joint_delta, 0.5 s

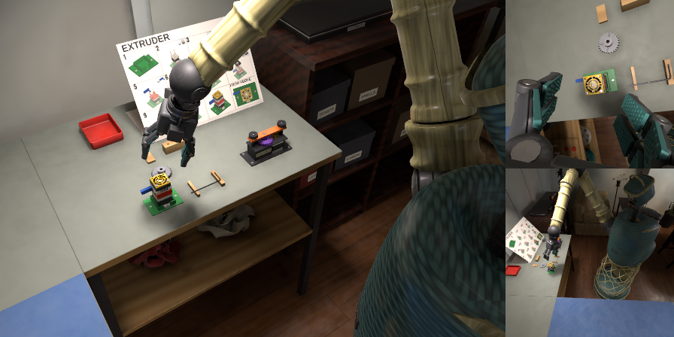R joints 159 24 9 122 -60 -30 -62, 683 -283 186, 35 -2 -93, -89 -33 -33, 80. Torso joints 558. Base. Camera 293 447 895, 17 -71 -68, -97 -26 2

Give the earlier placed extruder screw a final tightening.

done
